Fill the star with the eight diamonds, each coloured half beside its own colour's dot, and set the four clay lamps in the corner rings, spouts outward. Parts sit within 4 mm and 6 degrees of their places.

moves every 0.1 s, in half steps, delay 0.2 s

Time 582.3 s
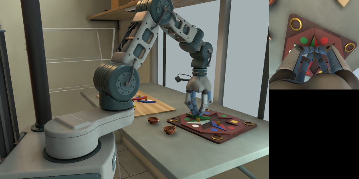C514 R567583476500600500598500522009t500487658i514500657m500515658r486500657e515482440

R499512498
R499508498
R500504500
hold
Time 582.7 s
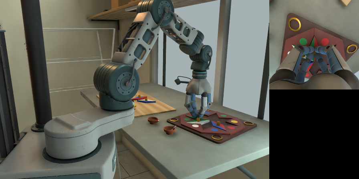C514 R567585476500600500598500522009t500487658i514500657m500515658r486500657e516482440

hold
R500500500t500503499i496500498m500496498r504500498
R500498500t500501500i501500500m500501500r501500500
R500496500t500498500i502500500m500502500r498500500
R500494500t500496500i504500500m500504500r496500500
R500494500t500491499i507500499m500507499r492500499
Ri505500500m500505500r494500500
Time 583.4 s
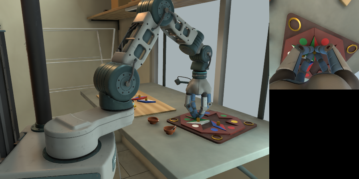C514 R567585476500600500598500522012t500486658i516500658m500517658r485500658e516482440

Rt500496500m500502500r497500500
hold
hold
R500490500
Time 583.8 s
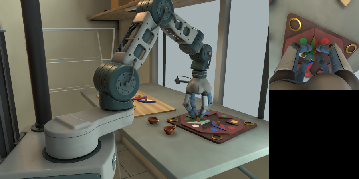C514 R567584476500600500598500522025t500478658i522500658m500522658r478500657e516482440

R498480501
R490468504500498500500
R477464512500492500500
R454468524500484500500
R432476535500476500500
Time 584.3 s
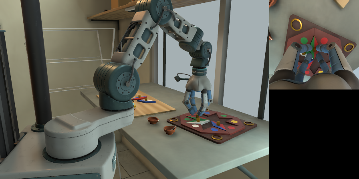C514 R566581476500600500598500522025t500478658i522500658m500522658r478500657e514481439

R412486547500470500500
R397494554500466500500
R390498558498462501500
R390500558498462501500
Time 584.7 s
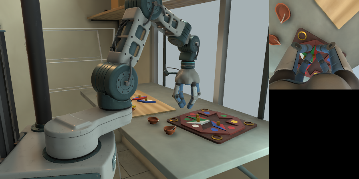C514 R553575483501600500593499537025t500478658i522500658m500522658r478500657e505477440

R392500557501462502500
R389500557501462502500
R389500557500464500500
R390500558500464500500
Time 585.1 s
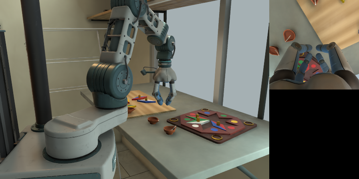C514 R530575496501600500579500561025t500478658i522500658m500522658r478500657e493475444

R390500558501462502500
R394500556499462503500
R404498550500468500500
R420500542500474500500
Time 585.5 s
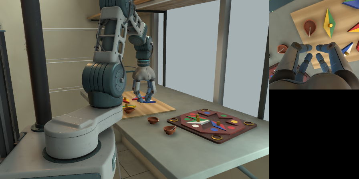C514 R507575508500600500560500580025t500478658i522500658m500522658r478500657e483475449

R445508529501482502500e473506524
R468516517501488502500
R485520507500494500500
R496520500
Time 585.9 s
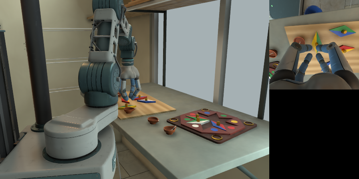C514 R490576517500600500543500590025t500478658i522500658m500522658r478500657e476476455

R500514500
R500508500
R502504499
hold
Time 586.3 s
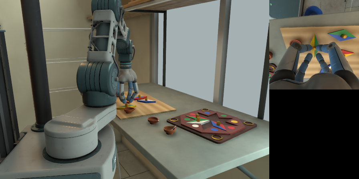C514 R488580518500600499540500592025t500478658i522500658m500522658r478500657e475477458

hold
hold
R500510500t500506500i495500500m500494500r504500500
R500520500
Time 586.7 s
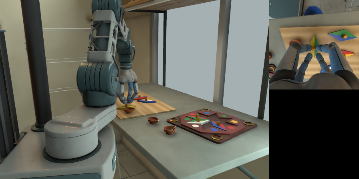C514 R488580518500600500540500591025t500478658i522500658m500522658r478500657e475477458

R498522501t500506500i495500500m500494500r505500501
R499518498t500506500i494500500m500494500r505500501
R499512498t500506500i495500500m500494500r505500500
R500508500t500501499i499500499m500499499r506500499
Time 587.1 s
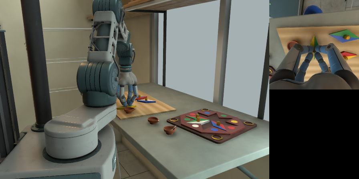C514 R488584518500600499540500591012t500484658i517500658m500516658r483500658e476478460

Rt500503498i497500499m500496498r503500499
Rt500506497i492500497m500491496r506500497
Rt500508496i490500495m500489495r508500495
hold
Rt500507497r508500496
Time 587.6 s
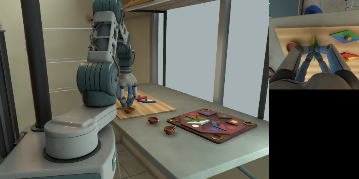C514 R488585518500600500540500591009t500487658i514500658m500514658r486500658e476479461

R502498499i491500496
R502488499
R505474497
R515464493500502500500
R535462485
R560464475500502500500
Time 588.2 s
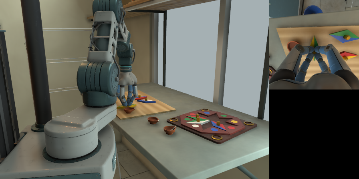C514 R488583518500600500540500591009t500487658i514500658m500514658r486500658e476478459

R581474464500504500500
R599486455500504500500
R611496451500504500500
R615500450500504500500
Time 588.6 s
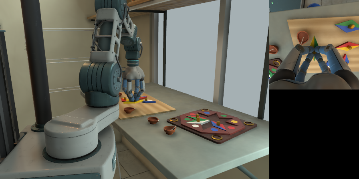C514 R500576513500600500542500591009t500487658i514500658m500514658r486500658e480476453

R612500450500504500500
R611500451500504500500
R612500450500506500500
R615500450499506498500
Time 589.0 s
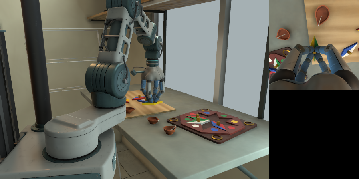C514 R523575503500600500545500589009t500487658i514500658m500514658r486500658e492476447

R613500451499504498500
R612500450500504500500
R612500450500504500500
R612500450500506500500
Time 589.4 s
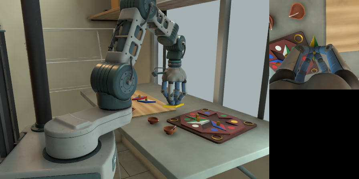C514 R547575492500600500548500588009t500487658i514500658m500514658r486500658e504478443

R613500451
R613500451501504497500
R605502454501504497500
R590504459500504500500
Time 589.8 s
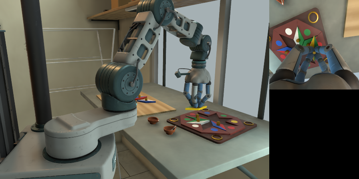C514 R570575481499600500551501586009t500487658i514500658m500514658r486500658e518483440

R568512470500504500500
R545520482
R523522491
R510522496
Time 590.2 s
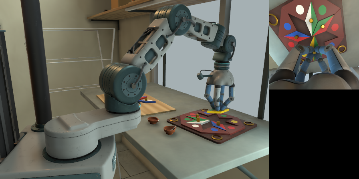C514 R589576473499600500553501585009t500487658i514500658m500514658r486500658e531491437

R502518499
R500512500
R498506501
hold
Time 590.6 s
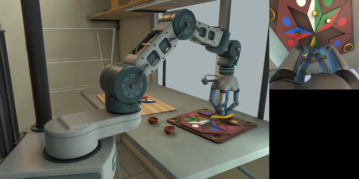C514 R593581471499600500553501584009t500487658i514500658m500514658r486500658e534493437

hold
hold
R499504498
R498508497500502500500
